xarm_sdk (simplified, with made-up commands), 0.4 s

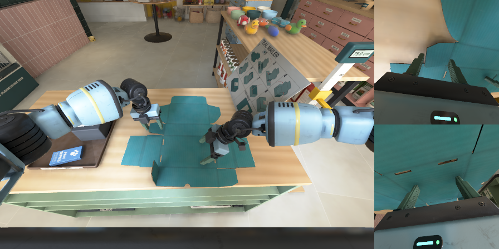R 484 -66 18, 1 51 -86, -100 2 0, 90. L 602 154 32, 1 -16 -99, -4 -99 16, 60. Base. Head 0 50. Camera 195 1 539, 64 0 -77, 0 -100 0
right.set_servo_cartesian([483.9, -65.6, 18.0, -179.9, 30.5, -90.8])
right.set_gripper_position(697)
left.set_servo_cartesian([601.7, 153.8, 31.8, 170.9, -0.7, -2.3])
left.set_gripper_position(463)
base.move(0.0, 0.0, 0.0)
head.move(0.0, 50.4)

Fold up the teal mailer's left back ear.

right.set_servo_cartesian([482.1, -65.3, 7.1, -180.3, 30.1, -91.0])
right.set_gripper_position(698)
left.set_servo_cartesian([601.9, 112.7, 55.1, 176.0, -0.7, -2.5])
base.move(0.1, 0.0, 0.0)
head.move(0.1, 50.3)
